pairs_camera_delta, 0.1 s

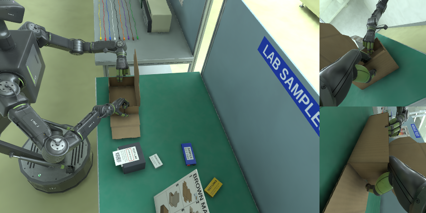R -192 27 1364, 60 43 67, -2 -83 55, 37, tips 15 20 124, 24 73 125, 7 72 125, -10 39 65, -21 39 58. L -256 -173 1499, -3 93 37, -15 -37 92, 3, tips 16 -47 121, 23 -66 124, 6 -64 125, -10 -43 56, -22 -41 51. Base. Camera 1117, 10 -63 -77

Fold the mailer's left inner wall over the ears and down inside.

R: position x=+0 y=+0 z=+0 rotation rx=-0.1 ry=+0.0 rz=+0.0 grip=-1 thumb thumb_x=+0 thumb_y=+0 thumb_z=+0 index index_x=+0 index_y=+0 index_z=+0 middle middle_x=+0 middle_y=+0 middle_z=+0 ring ring_x=-1 ring_y=+0 ring_z=+3 little little_x=+0 little_y=+0 little_z=+0 | L: position x=+0 y=+0 z=+0 rotation rx=-0.6 ry=+0.2 rz=-0.1 grip=-3 thumb thumb_x=+4 thumb_y=-29 thumb_z=-18 index index_x=-2 index_y=+19 index_z=-7 middle middle_x=-1 middle_y=+19 middle_z=-10 ring ring_x=+0 ring_y=+1 ring_z=+0 little little_x=+1 little_y=+1 little_z=+1 | base forward=+0 left=+0 turn_left=+0.0
